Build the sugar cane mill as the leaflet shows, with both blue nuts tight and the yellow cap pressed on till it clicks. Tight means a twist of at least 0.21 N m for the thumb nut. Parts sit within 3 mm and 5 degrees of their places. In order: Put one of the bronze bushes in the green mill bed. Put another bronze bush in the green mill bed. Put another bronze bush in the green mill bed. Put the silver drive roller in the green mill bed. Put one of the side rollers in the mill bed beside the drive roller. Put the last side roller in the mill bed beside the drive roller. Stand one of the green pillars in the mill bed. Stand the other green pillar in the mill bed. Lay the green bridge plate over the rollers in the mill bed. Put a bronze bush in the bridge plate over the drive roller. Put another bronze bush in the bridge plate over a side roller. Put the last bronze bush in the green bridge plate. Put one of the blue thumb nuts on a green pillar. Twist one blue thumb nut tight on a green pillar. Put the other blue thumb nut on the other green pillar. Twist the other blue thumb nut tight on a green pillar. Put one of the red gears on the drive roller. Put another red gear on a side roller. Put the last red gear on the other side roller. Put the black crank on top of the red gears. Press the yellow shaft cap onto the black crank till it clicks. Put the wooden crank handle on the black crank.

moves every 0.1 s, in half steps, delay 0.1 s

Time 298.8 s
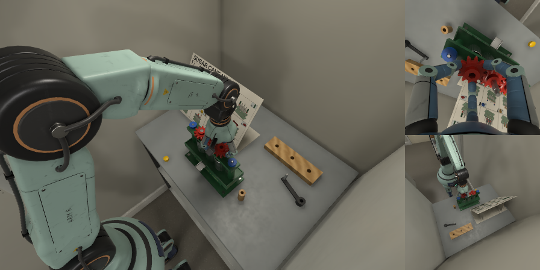C555 R508650343502600497438503578045t500469646i526515645m473515645e454541294

R500510500
hold
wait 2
Rt500507498i492495498m507495498
Rt500501500i499500500m501500500
Rt500498500i502501500m498501500
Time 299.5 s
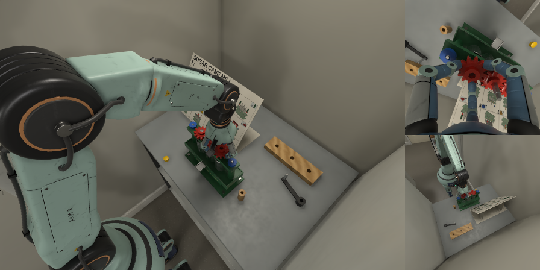C555 R508652343502600497438503578046t500469646i527515646m473515645e455541295

Rt500496500i503502500m497502500
hold
Ri502501500
Rt500498500i502501500m498501500
hold
R500490498
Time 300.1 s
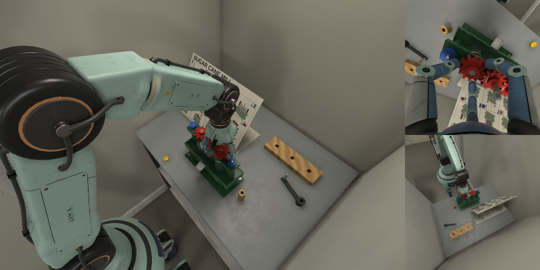C555 R508651343502600497438503578055t500464646i530518646m469517646e455541295

R504472496
R522460488500504500500t500504501i497498501m503498501
R546464472500510500500
R568480459500514500500t500505500i496498500m504498500
R584498453500516500500t500502500i499499500m501500500
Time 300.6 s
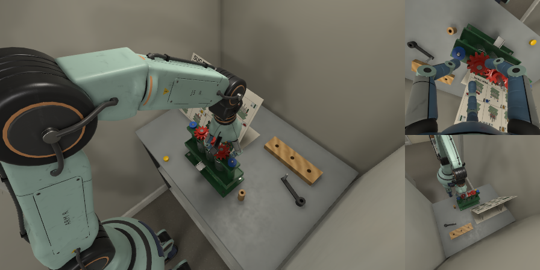C555 R513644340502600497441503580052t500466647i529517647m470517647e454540292

R589518451500516500500t500506498i494496498m507497498
R587534451500518500500t500502500i498499500m503499500
R586546453500518500500t500505498i494497498m506496498
R582552457502516498500t500499501i501501501m499500501
R580558461502516498500i501501501
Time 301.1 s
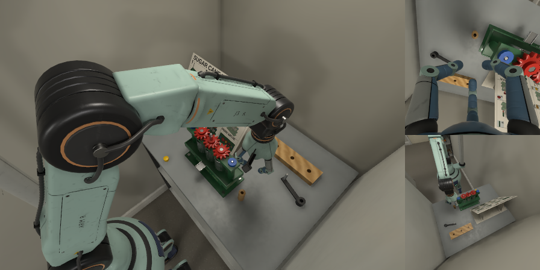C555 R536650327500600498454502589041t500472646i525514646m476514646e468547293

R580560463500518498500t500498501i502501501
R580562467500518498500
R580564471500516498500
R580566475500516498500
R580568481502518498500
